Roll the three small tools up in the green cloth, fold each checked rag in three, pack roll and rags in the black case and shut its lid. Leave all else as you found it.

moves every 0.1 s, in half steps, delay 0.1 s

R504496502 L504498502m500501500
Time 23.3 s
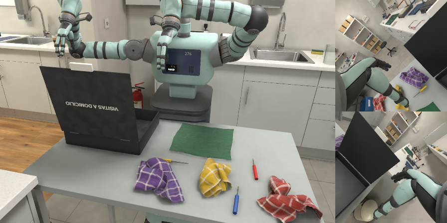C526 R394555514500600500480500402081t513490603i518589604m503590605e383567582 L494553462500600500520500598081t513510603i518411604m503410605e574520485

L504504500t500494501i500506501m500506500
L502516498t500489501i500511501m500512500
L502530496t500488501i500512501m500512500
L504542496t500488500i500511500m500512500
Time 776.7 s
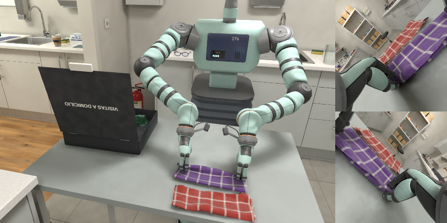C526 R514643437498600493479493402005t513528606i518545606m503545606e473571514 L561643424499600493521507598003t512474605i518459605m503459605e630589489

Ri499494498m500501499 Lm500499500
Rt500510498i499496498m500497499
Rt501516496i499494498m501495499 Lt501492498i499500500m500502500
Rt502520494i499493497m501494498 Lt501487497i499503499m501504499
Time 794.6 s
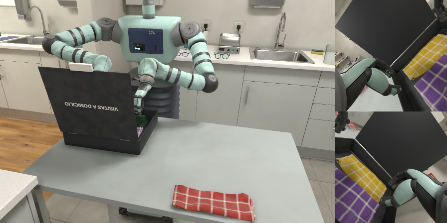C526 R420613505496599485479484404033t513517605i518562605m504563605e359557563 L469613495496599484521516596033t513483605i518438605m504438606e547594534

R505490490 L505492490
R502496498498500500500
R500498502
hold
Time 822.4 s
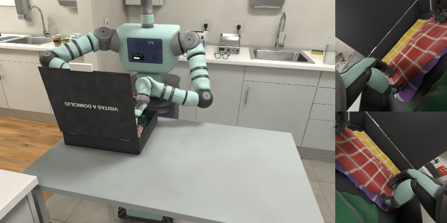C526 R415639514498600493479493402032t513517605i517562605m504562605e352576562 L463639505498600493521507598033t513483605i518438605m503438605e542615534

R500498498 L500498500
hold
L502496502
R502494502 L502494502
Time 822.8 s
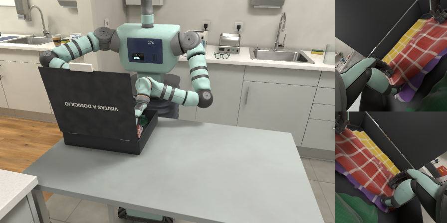C526 R415639513498600493479493402033t513516605i517562605m504562605e352576562 L463639504498600493521507598033t513483605i518438605m504438605e542615534

R502490502 L502492502
R502488502 L502488502
R502486502 L500486502
R500482502 L500480502
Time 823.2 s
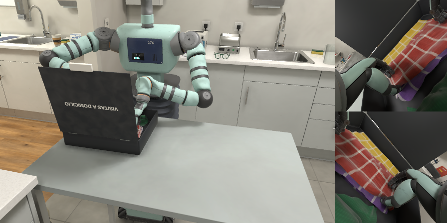C526 R415638514498600493479493402033t513516605i517562605m504562605e352575561 L463638504498600493521507598033t513483605i518438605m504438605e541615534

R500476502 L502476502
R502468502 L502470502
R502462500 L500462500e486496493
R502458502 L500456502e483496491
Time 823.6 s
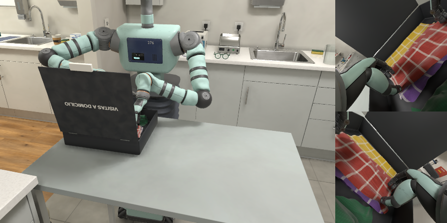C526 R415632514498600493479493402033t513516605i517562605m504562605e351571561 L463632504498600493521507598033t513483605i518438605m504438605e539615534

R502456502 L502456502e482498495
R502472502 L502472502e488500497
R502490502 L502490502
hold
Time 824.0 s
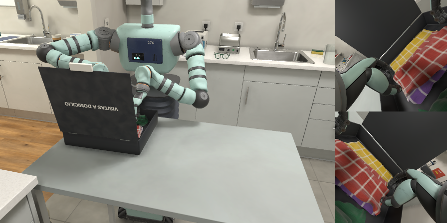C526 R415626514498600493479493402033t513517605i517562605m504562605e351567561 L463626505498600493521507598033t513483605i518438605m504438605e537615533

hold
R500486498498500500500 L502486498
R498472494496500500500 L504472494498500500500
R496460492494500502500e498470498 L507460490496500500500
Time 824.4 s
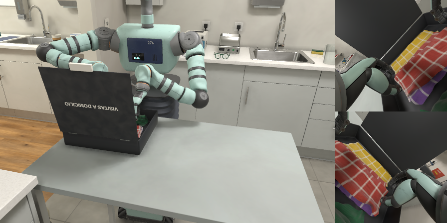C526 R415623513499600492479492403033t513517605i517562605m504562605e350566561 L463623504498600493521508597033t513483605i518438605m504438605e536615533

R495448488492500504500 L511450485
R487438479490500503500 L519448479496500502500
R480434469488500503500 L529452476494500502500
R474438460486500503500 L542464470494498500500
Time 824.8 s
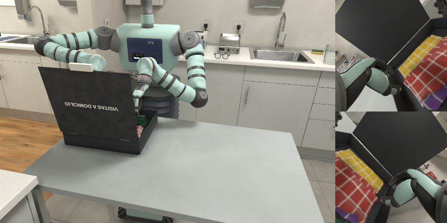C526 R412610507496599484479484403033t513517605i517562605m504562605e349557563 L467613499497599489521511597033t513483605i518438605m504438605e536612530

R469442456486500503500 L550476469494498500500
R465442454484500503500 L552480469494500502500e561476492
R467444454484500503500 L552480469494500502500
R470452460486500503500 L546484475
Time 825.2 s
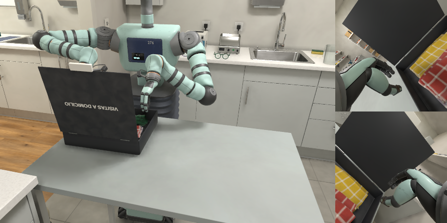C526 R404598496494596473480473406033t513517605i517562605m504562605e346552567 L478608491497599485520515597033t513483605i518438605m504438605e548607529

R476460469488500503500 L537488480496500500500
R481470477492500502500 L529488484
R487478485494500502500 L521490489498500502500
R494486494
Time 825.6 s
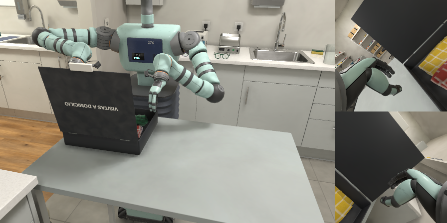C526 R399592490493594467480466408033t513517605i517562605m504562605e345550569 L485606487496599483520517596033t513483605i518438605m504438605e554605529

hold
hold
hold
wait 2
B495505500
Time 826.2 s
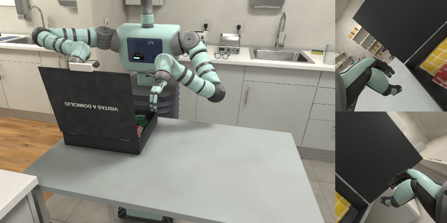C526 R399591490493594467480466408033t513517605i517562605m504562605e345549569 L485606487496598483520517596033t513483605i518438605m504438605e555605529

B486514500
B476524500
B468531499
L515494509 B463537499
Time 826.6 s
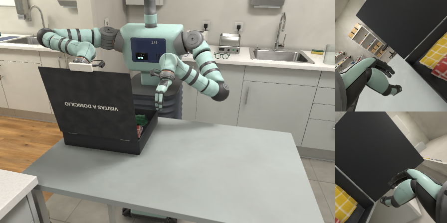C526 R409591497493594467480466408033t513517605i517562605m504562605e357549577 L496606494496599483521517596033t513483605i518438605m504438605e566605537

B459541500
B458542500
B459541499
B463537499
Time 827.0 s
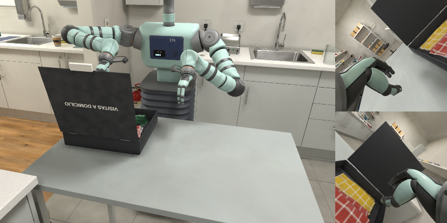C526 R432591513492594467480466408033t513517605i517562605m504562605e378549592 L518606509496598483521518596033t513483605i518438605m504438605e587605552

B469531500
B477523500
L494498498500500498500 B486514500
L490498497
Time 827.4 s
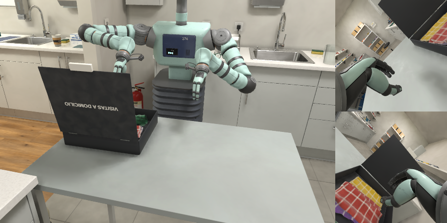C526 R446590522492594466480465408033t513517605i517562605m504562605e391550600 L532606518496598483521518596033t513483605i518438605m504438605e600605560

hold
hold
hold
hold
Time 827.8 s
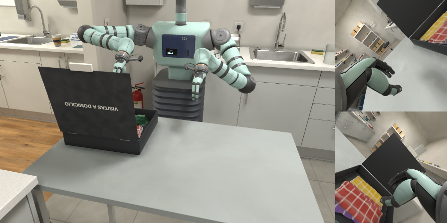C526 R443592520493594467480466408033t513517605i517562605m504562605e391550600 L529606517497599483521517596033t513483605i518438605m504438605e600605560

hold
hold
hold
hold
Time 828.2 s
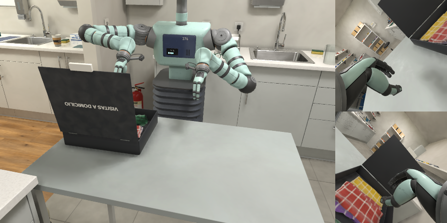C526 R444591521492594467480466408033t513517605i517562605m504562605e391549600 L531606518496598483521517596033t513483605i518438605m504438605e600605560

hold
R498488494t500497500i500503500m500503500
R497476484498500500500i500504500m500504500
R494466474496500500500t500497500
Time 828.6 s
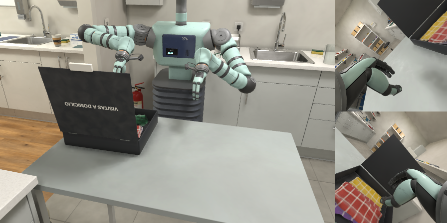C526 R443589519493594466480465408037t513515605i517564605m504564605e391549600 L530606517496598483521517596033t513483605i518438605m504438605e600605560

R490460465496500502500
R485450453496500502500
R483440445494500502500
R481436443494500502500
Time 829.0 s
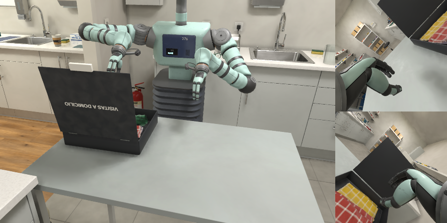C526 R440579508492593463480462409040t513513605i517566605m504566605e393546597 L530606517496598483521517596033t513483605i518438605m504438605e600605560

R483436443494500502500
R483436441492500502500
R481436441492500502500
R481436443492500502500
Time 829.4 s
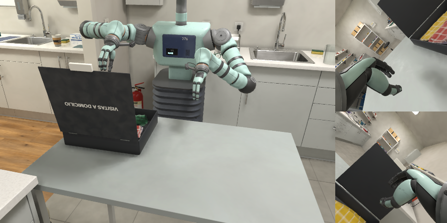C526 R436565494491591460481459411040t513513605i517566605m504566605e397543591 L530606517496598483521517596033t513483605i518438605m504438605e600605560

R483438443e528484468
R483438441494500502500e532482466
R485436441494500502500e536484464
R485436441e542482462
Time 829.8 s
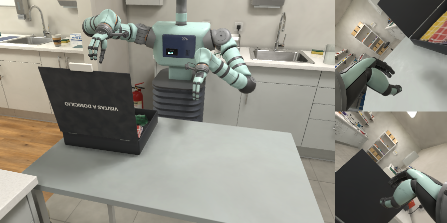C526 R432551480491590456481455412040t513513605i517566605m504566605e404539584 L530606517496598483521517596033t513483605i518438605m504438605e600605560

R486440439496500502500
R486450435
R484466433
R486484437500500500500
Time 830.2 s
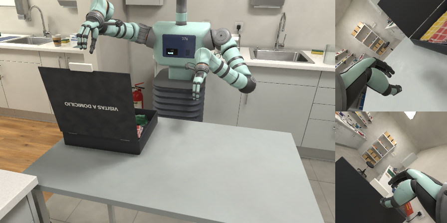C526 R428541465491589456482455413040t513513605i517566605m504566605e417535574 L530606517496598483521517596033t513483605i518438605m504438605e600605560

R487496443
R491502457500502500500
R496502472500502500500
R499502488
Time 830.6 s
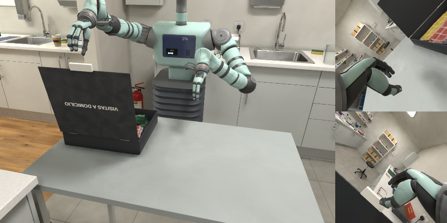C526 R426541455492590457481456412040t513513605i517566605m504566605e436534565 L530606517496598483521517596033t513483605i518438605m504438605e600605560

hold
hold
hold
hold
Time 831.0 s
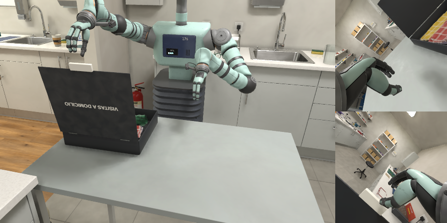C526 R426541454491590457481456412040t513513605i517566605m504566605e438534564 L530606517496598483521517596033t513483605i518438605m504438605e600605560

hold
R502502506502500500500t500502500i500499500
R502508506t500508499i500495500m500498500
R500516504502500500500t500502500i500498500
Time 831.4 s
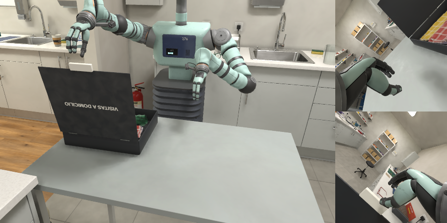C526 R426543454491590458481457412037t513516604i517564605m504565605e439534564 L530606517496598483521517596033t513483605i518438605m504438605e600605560

R498524504504500500500t500505500i500497500m500498500
R500528504504500498500t500498500i501500500m500498500
R500532506
R502530508i500501500
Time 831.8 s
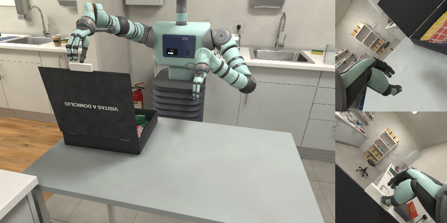C526 R426549453492591460481459411033t513517604i518562605m504563605e439537563 L531606517496598483521517596033t513483605i518438605m504438605e600605560

R499526510
R500518508
R502512508
hold
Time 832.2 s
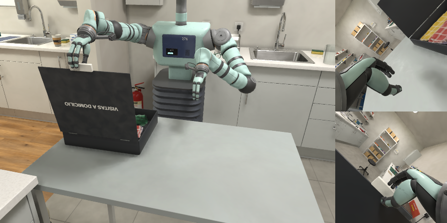C526 R426554454492591460481459411034t513516604i518563605m504563605e432541565 L530606517496598483521517596033t513483605i518438605m504438605e600605560

hold
R502498506
hold
hold
hold
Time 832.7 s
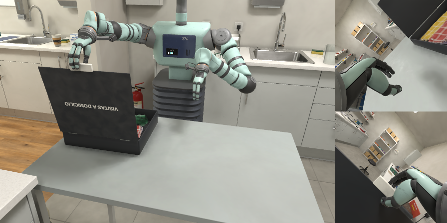C526 R426555454492591460481459411034t513516604i518563605m504563605e432541565 L530606517496598483521517596033t513483605i518438605m504438605e600605560

hold
hold
R502496508
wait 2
R502498506
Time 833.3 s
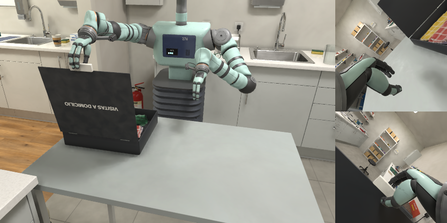C526 R426554454492591460481459411034t513516604i518563605m504563605e431541565 L530606517496598483521517596033t513483605i518438605m504438605e600605560

hold
R502498508t500505500i500495500m500495500
R503496512
R503494518i500495500m500495500
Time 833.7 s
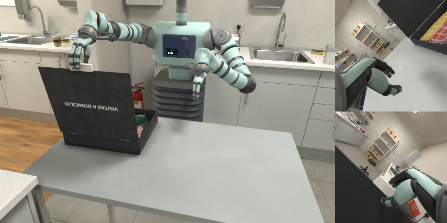C526 R426555455492591460481459411030t513518604i518560605m504560605e429541566 L530606517496598483521517596033t513483605i518438605m504438605e600605560

R503494522t500499500i500499500m499500500
R504492528t500504499i500497499m500499499
R508492535502500500500i500496499e467494518
R508494537e467492522
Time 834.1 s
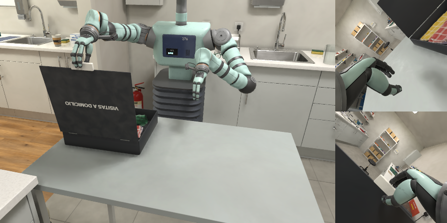C526 R427554459491591460481459411023t513521604i518557605m503558605e421541570 L530606517496598483521517596033t513483605i518438605m504438605e600605560

R508494537t500502500m500499500
R508494537t500502500
R508494535m500499500
R508496535500500500500t500502500i500498500m500499500
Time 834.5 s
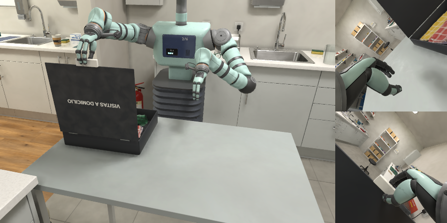C526 R428553467491591460481459411019t513525603i518555605m504556604e414540575 L530606517496598483521517596033t513483605i518438605m504438605e600605560

R508498537498500500500m500499500
R508498537m500498500
R508498535t500497501i500503501m500500501
R508498533m500501501
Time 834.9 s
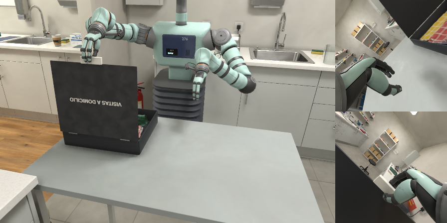C526 R430553474491591459481458411016t513526604i518553605m504555604e408540580 L530606517496598483521517596033t513483605i518438605m504438605e600605560

R506498528
R505498520500498500500
R505498516
R503498512500500500500
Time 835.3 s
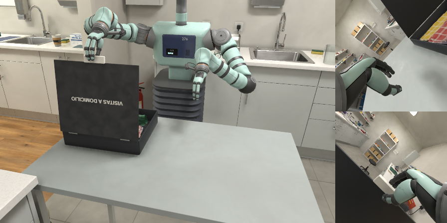C526 R431553479491591459481458411021t513523604i518556606m504556605e405540583 L530606517496598483521517596033t513483605i518438605m504438605e600605560

hold
R502496502
hold
hold
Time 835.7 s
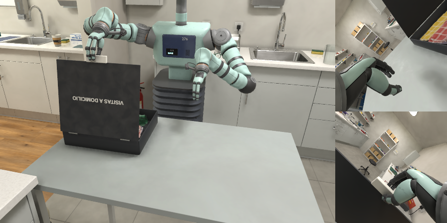C526 R431553480491591459481458411021t513522605i518556606m504556605e404540583 L530606517496598483521517596033t513483605i518438605m504438605e600605560

hold
hold
R502496500
hold
hold
R500498502
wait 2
R504498508t499500500
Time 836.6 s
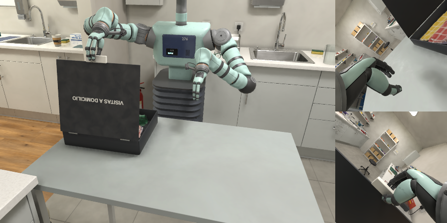C526 R431553480491591459481458411021t513522605i518556606m504556605e405540583 L530606517496598483521517596033t513483605i518438605m504438605e600605560

R505500516498500500500
R506502526
R508504535t501500500
R508504541t501500500
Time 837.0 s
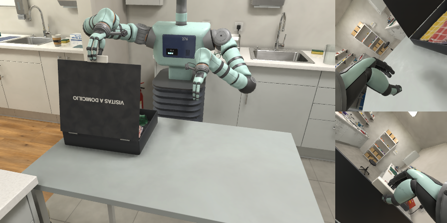C526 R432554483491590458481457412021t512522605i518556606m504556605e401540586 L530606517496598483521517596033t513483605i518438605m504438605e600605560

R511506547498500502500e478494529
R513512549
R511514549498500500500
R509516547498500500500
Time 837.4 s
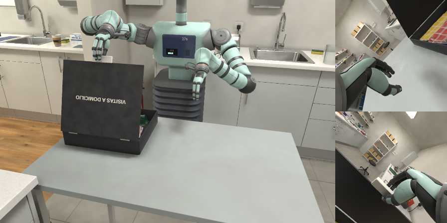C526 R434557493490589456481455412022t513522605i518556606m504556605e397539593 L530606517496598483521517596033t513483605i518438605m504438605e600605560

R509516547498500500500
R511518547496500500500
R511520545496500502500t499501500
R511524543496500502500
